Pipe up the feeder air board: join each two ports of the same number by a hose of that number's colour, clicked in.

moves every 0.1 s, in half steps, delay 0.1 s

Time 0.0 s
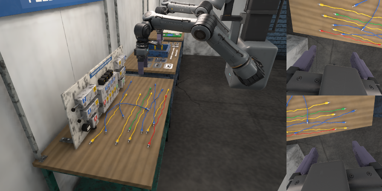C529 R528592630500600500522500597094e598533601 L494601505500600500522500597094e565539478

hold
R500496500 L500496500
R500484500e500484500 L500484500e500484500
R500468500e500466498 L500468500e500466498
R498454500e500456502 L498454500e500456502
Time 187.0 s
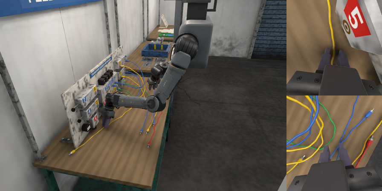C529 R511688612483590541593500538026e580641657 L424713519472593475435500576023e512643482

hold
L500500500
hold
hold
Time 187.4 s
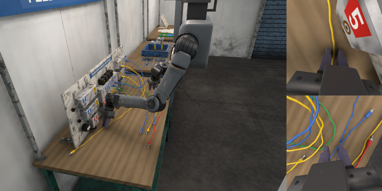C529 R511688612483590541593500538026e580641657 L424713519472593475435500576006e512643482

hold
L500500500500500500497
hold
L500500500500500500503
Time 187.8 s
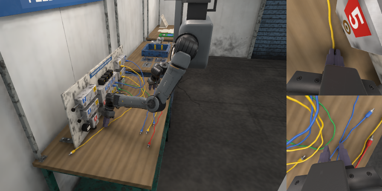C529 R511688612483590541593500538026e580641657 L424713519472593475435500576004e512643482

hold
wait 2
R490502490 L507494494
R479502478500502500500 L513488487
R467504462498506500500 L519486475
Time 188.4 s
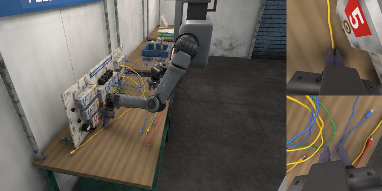C529 R508688610484590541593500537026e577642655 L425712518472593475435500576006e513644480

R459506456498512500500 L526486470500498500500
R454508453498518500500 L533490464500492500500
R454508449498522498500 L535492463500486500500
R454508449498524498500 L535496463500484500500
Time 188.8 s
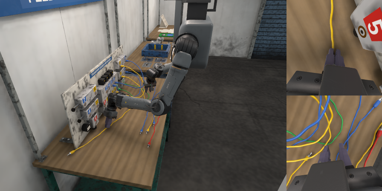C529 R499690600489590541597500525026e567647643 L432709510473593474430500572006e521646474

R452508449496526501500 L535498463500484500500
R452510449496526501500 L537498463500482500500
R454510449496524501500 L535500463500482500500
R456512449496524501500 L534502461500482500500
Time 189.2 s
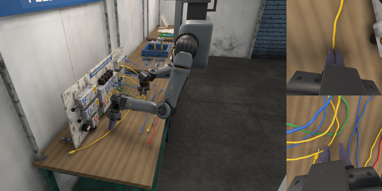C529 R490691590497591541600500508026e555649629 L439709504476593471423500564006e528647470

R454512451498524500500 L536504461500484500500
R454514451498524500500 L537506463500486500500
R454518451496524501500 L535508463500486500500
R459522454496518501500 L532510468
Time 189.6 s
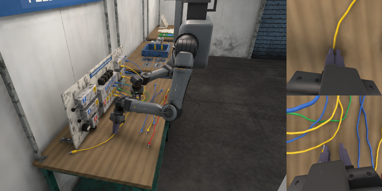C529 R478695578505592539599500487026e544646616 L447710494480593469415500553006e535647465

R462522459498512500500 L528512471498496500500
R473522473 L522514479
R484520485498502500500 L513512487
R495514495 L507508494
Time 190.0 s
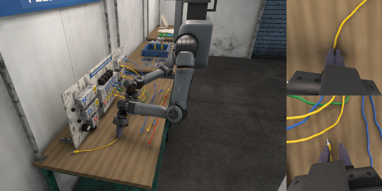C529 R472700571507592537598500481026e539644608 L452713489480593468414500551006e540646461

hold
hold
hold
R490508502500500500497
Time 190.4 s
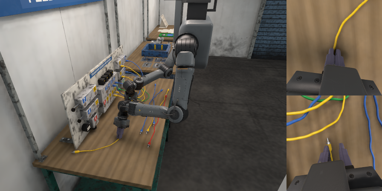C529 R472701571507593537598500481026e539644607 L452713489480593468414500551006e540646461

R480518502500498500500
R476528503
R480538504500496500500
R486540503
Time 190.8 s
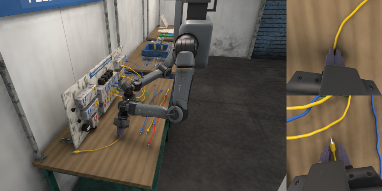C529 R468707572507593537598500483023e536642605 L452713489480593468414500551006e540646461

R492536500
R498528500
R500520500
R500510500
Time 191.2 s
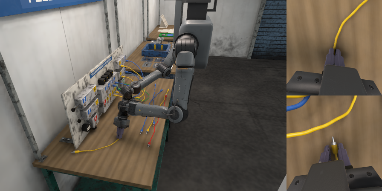C529 R467713572507593537599500483023e535641603 L452713489480593468414500551006e540646461

hold
R500500500500500502477 L500500500502500500522
hold
hold
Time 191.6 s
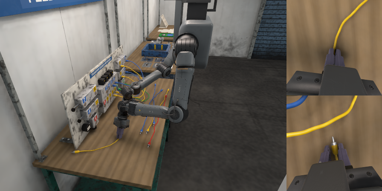C529 R467713572506593537599501483023e535641603 L452713489481593468414499551006e540647462

hold
hold
hold
hold
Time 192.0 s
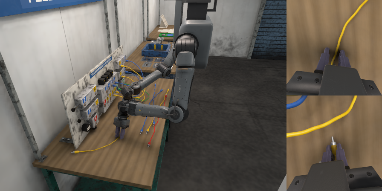C529 R467713572506593537599501483014e535641603 L452713489481593468414500551028e540647462

hold
R513490493
R528478488
R546470485
R559470489
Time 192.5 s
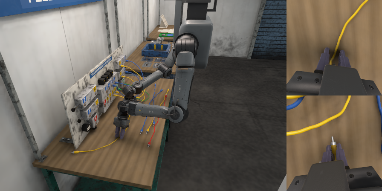C529 R474708569505593537599501483014e539643606 L452713489481593468414499551028e540647462

R575474495498504498500
R585478505496506499500
R586484519496508501500e568526548
R585490532494510501500
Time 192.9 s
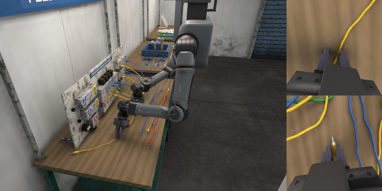C529 R492704572506594534598501479014e551649615 L452713489481593468414500551028e541647462

R576494546494512501500
R569494558494512501500
R560496566492512502500
R555498572492512502500
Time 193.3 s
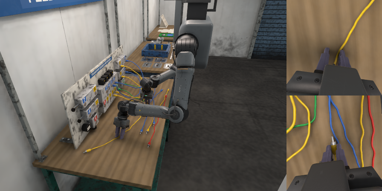C529 R507703585508596527595501470014e568651628 L452713489481593468414499551028e541647462

R548498577494510501500
R545498580494510501500
R541500581492512502500
R537500582494510501500
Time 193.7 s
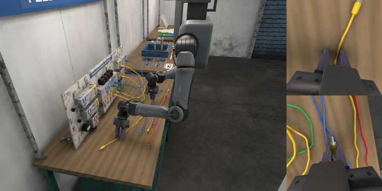C529 R517702602508597521592500462014e586649639 L452713489481593468414499551028e541647462

R535500582496506501500
R531500581498504500500
R527502574
R522500561500502500500
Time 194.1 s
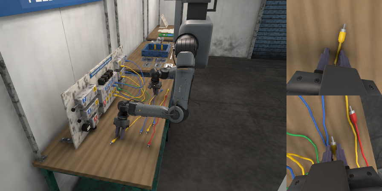C529 R523702619509598519591500459014e601645642 L452713489481593469414499551028e541647462

R516500545
R511500532
R506500517
R501500506
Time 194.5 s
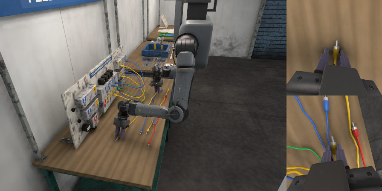C529 R525702625509598519591500459014e606643642 L452713489481593468414500551028e540647462

hold
hold
hold
hold
L497500505
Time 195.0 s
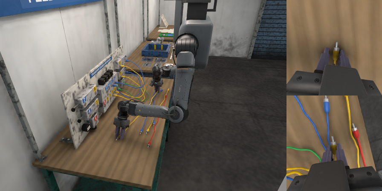C529 R525702625509598519591500459014e606643642 L452713489481593468414500551028e540647462

L494502510500500500472
hold
hold
hold
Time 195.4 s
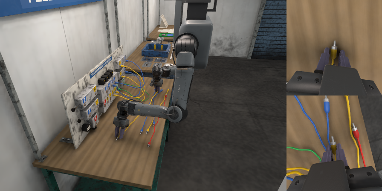C529 R525702625509598519591500459014e606643642 L452713490481593468414500551016e539647462

L500500500
hold
hold
hold
R498480498e502498500 L500476502
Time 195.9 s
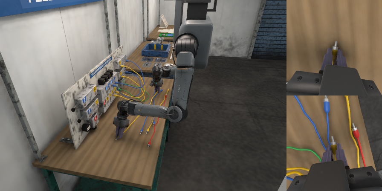C529 R525702625509598519591500459014e606643642 L451713490481593468414500551014e539647462

R495458497500498502500e499498506 L499448504
R490440494501496504500 L497422505
R488428492503492503500 L499408504
R482426492505480503500 L497406507498502498500
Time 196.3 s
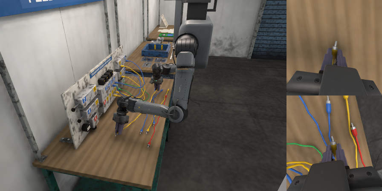C529 R524692624506598520592502461014e604643645 L451700491480593469414499552014e541647463

R479432490507468503500 L495414507498504498500
R478444486507464503500 L495428507500508500500e498506519
R478454486507464503500 L499442506500510500500
R478460484507464503500 L500452508500512500500
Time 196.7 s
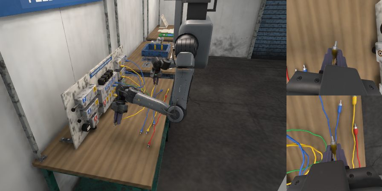C529 R520678622499597526599506484014e598642650 L451683493479593469417500555014e540648466

R474460483505464505500 L495452507500514500500
R471464480505462505500 L496454509500516500500
R468466476505462503500 L498458511500518500500
R467468473505464503500 L496460511500520500500
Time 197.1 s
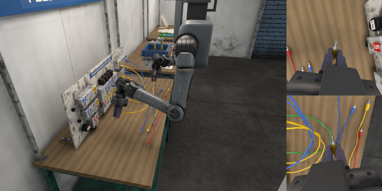C529 R514670618488595528599509513014e591643651 L450673495476593472424500565014e540649469

R464470469503464505500 L496462511500520500500
R461472466503462503500 L497466515500520500500
R459474464503462503500 L499470515500520500500
R454478459503464503500 L497474515500520498500
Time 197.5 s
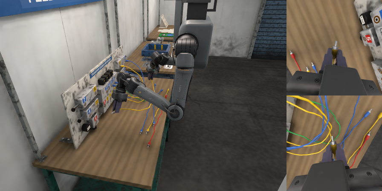C529 R504663610476594526589511544014e583646647 L450664498471593476436500577014e539650474

R453482455503464503500 L498478519500520500500
R453484453502462502500 L499480521500522500500
R452488449502462502500 L498484519500522500500
R449492448504462501500 L499490521500520500500
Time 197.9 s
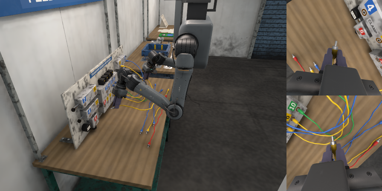C529 R494659599468593520573511567014e574649640 L449659502468593481449500586014e539651479

R447494448504462501500 L499492521500520500500
R449496448502462500500 L499496521500520500500
R452498449502464500500 L497498521500522500500
R450502452504464499500 L497502521500522500500
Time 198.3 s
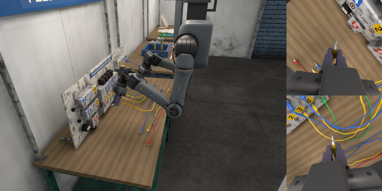C529 R484658589464592514554509584014e565651630 L449658506466593486462500592014e540652483

R448504452506462499500 L497504521500522500500
R444506451506464499500 L493506524500528500500
R438510453506470499500 L489508525500532500500
R438518461506480499500 L485512524500536500500
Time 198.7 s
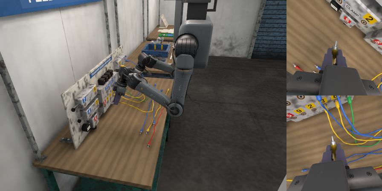C529 R472660579463592508529504596014e556650620 L448659511463593493481500598014e542653488

R440524469506490499500 L481514523500538500500
R442536480508496498500 L474516522500536500500
R442550489510498498500 L468518520500536500500
R440568497512500497500 L459522518500530500500
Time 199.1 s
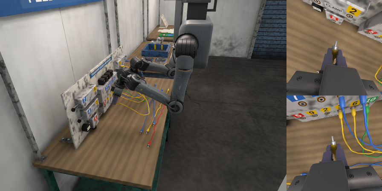C529 R457668573464592512522496597014e544646618 L442663516463593504512500599014e541653499

R439578504514500497500 L453526517500522500500
R443580509514500499500 L450530513
R447574512514500499500 L450530513
R458558512510500498500 L459528509
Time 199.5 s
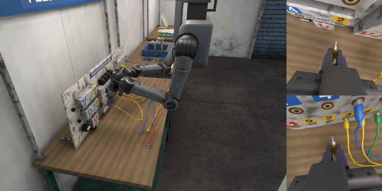C529 R444685574466591522522485596014e533640618 L431670520464593508522500598014e533651501

R467538509504500499500 L469522507
R485520505502500500500 L484514504
hold
hold
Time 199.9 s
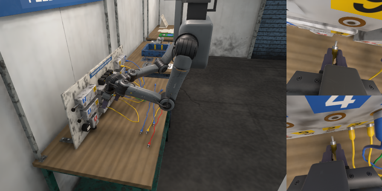C529 R439690575466591524522482596014e530638617 L427673521464593508522500598014e530651500

hold
R492498502 L491498504
R484498502 L485498505500502500500
R482498502 L482498504
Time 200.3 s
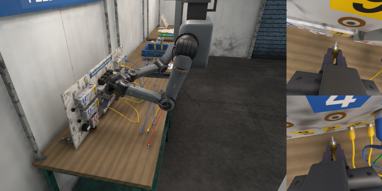C529 R438690576466591524522483596014e529638617 L425673521464593508522500597014e529650500

R486500503 L486500503
R488500503 L488500503
R484498504 L486498503
R480496504 L480496504500500502500
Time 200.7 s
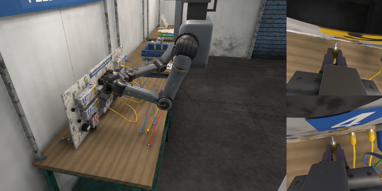C529 R435690576466591524522482596014e527636616 L423673522464593508523500597014e526649500

R475494508500502502500 L477494507501500504500
R468492511499502506500 L470492511503500505500
R462490513 L464488512504500507500
R458486516499500506500 L462486513
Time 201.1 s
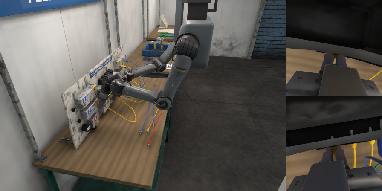C529 R434690577467591524522483596014e525635614 L421673522464593508522500598014e523649500

R451484517500500508500 L456484514502502510500
R451484517500502510500 L456484514
hold
hold
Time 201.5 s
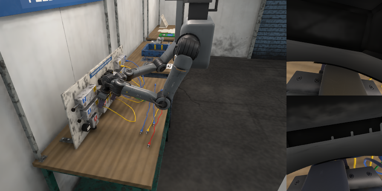C529 R432690577467591524523483596014e524634614 L421673522465593508522500597014e522648500

hold
hold
hold
R453480519502502510500 L455480516505500511500
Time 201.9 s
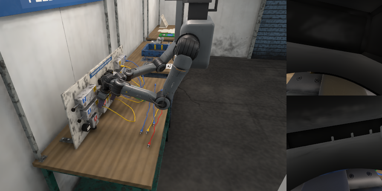C529 R432690577467591524522483596014e524634614 L420673522464593508522500597014e521648500

R448478522503502512500 L451478517505500513500
L451478517
R448478522
hold
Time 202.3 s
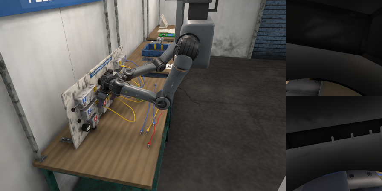C529 R432690577467591524522483596014e523633614 L420673523464593508522500598014e520648500

hold
R460482515502502510500 L466482512504502509500
R474488510501500506500 L477488509503502505500
R487494505501500504500 L489494505501500504500
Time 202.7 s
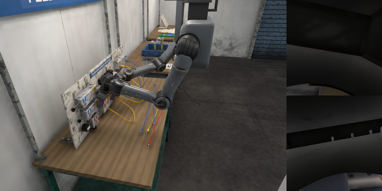C529 R432690577467591524522483596014e524634614 L419673523464593508522500597014e521648500

R498500500502500502500 L498498502500500502500
R504500499 L502500502
R506500499500500500512 L505500503502502500512
R504500499500500500500
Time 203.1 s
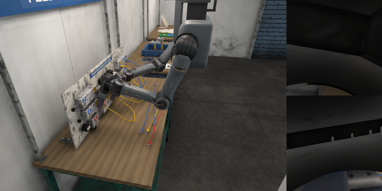C529 R432690577467591524522483596014e525635615 L419673523464593508522500597014e523649500

R502500500 L502500502500500500500
hold
hold
hold
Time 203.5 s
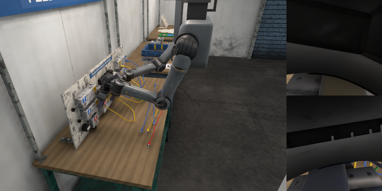C529 R432690577466591525522482596026e525635614 L420673523464593508522500597026e524649500

hold
hold
hold
R520486498 L518484496
R541472493500500498500 L537468492
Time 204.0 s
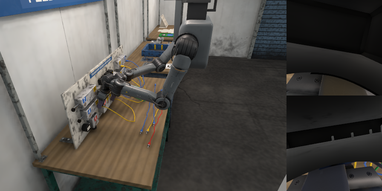C529 R435688576467591524522482596026e526636615 L422670522464593508522500598026e525649501

R565464489499502496500 L562464484
R584462489498506492500 L576464475500494500500
R598472490496514491500 L586478464500484500500e573514496
R601486494494524491500 L590496461500474500500
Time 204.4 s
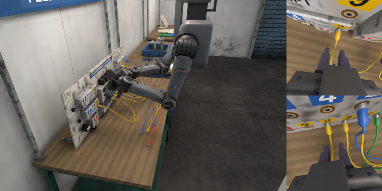C529 R451681574472593524526483595026e536642617 L437664517463593506517500599026e537652502

R592496500494530491500 L579510461500466498500
R580504502494532493500e545522500 L565516463500464498500
R570508503495532495500 L555518463500462500500
R569510505493532495500 L554520465500462500500
